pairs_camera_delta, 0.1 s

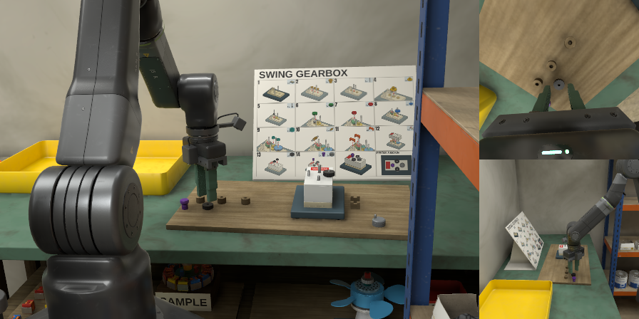R -72 73 1186, 4 95 30, 55 23 -81, 34. Base. Camera 467, -4 -95 -30

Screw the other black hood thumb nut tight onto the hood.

position x=+1 y=+13 z=+5 | base forward=+0 left=+0 turn_left=+0.0
